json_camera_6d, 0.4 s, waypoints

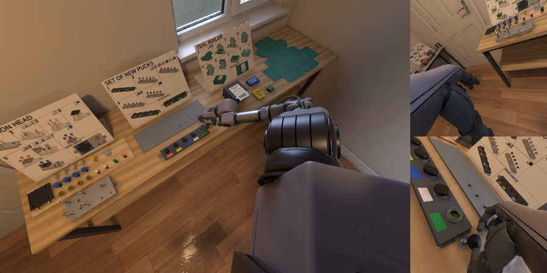R 16 -83 1000, 0 45 89, -91 -37 19, 19, tips 15 23 109, 23 69 109, 5 44 74, -11 40 66, -27 37 59. L -233 591 463, 0 45 89, 97 22 -11, 96, tips 15 12 123, 26 -105 124, 5 -106 125, -16 -106 122, -40 -102 103. Base. Camera 865, 0 -45 -89
{"right": {"position": [0.016, -0.083, 1.000], "rotation": [-0.417, 0.812, -0.410, -0.909, -0.373, 0.185], "gripper": 0.019, "thumb": [0.015, 0.023, 0.109], "index": [0.023, 0.069, 0.109], "middle": [0.005, 0.044, 0.074], "ring": [-0.011, 0.040, 0.066], "little": [-0.027, 0.037, 0.059]}, "left": {"position": [-0.233, 0.591, 0.463], "rotation": [0.250, -0.866, 0.433, 0.968, 0.224, -0.112], "gripper": 0.096, "thumb": [0.015, 0.012, 0.123], "index": [0.026, -0.105, 0.124], "middle": [0.005, -0.106, 0.125], "ring": [-0.016, -0.106, 0.122], "little": [-0.040, -0.102, 0.103]}, "base": [0.000, 0.000, 0.000]}

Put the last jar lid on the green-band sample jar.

{"right": {"position": [0.015, -0.078, 1.010], "rotation": [-0.417, 0.812, -0.408, -0.909, -0.374, 0.186], "gripper": 0.019, "thumb": [0.015, 0.023, 0.109], "index": [0.023, 0.069, 0.109], "middle": [0.005, 0.044, 0.074], "ring": [-0.011, 0.040, 0.066], "little": [-0.027, 0.037, 0.059]}, "left": {"position": [-0.233, 0.591, 0.463], "rotation": [0.250, -0.866, 0.432, 0.968, 0.224, -0.112], "gripper": 0.096, "thumb": [0.015, 0.012, 0.123], "index": [0.026, -0.105, 0.124], "middle": [0.005, -0.106, 0.125], "ring": [-0.016, -0.106, 0.122], "little": [-0.040, -0.102, 0.103]}, "base": [0.000, 0.000, 0.000]}
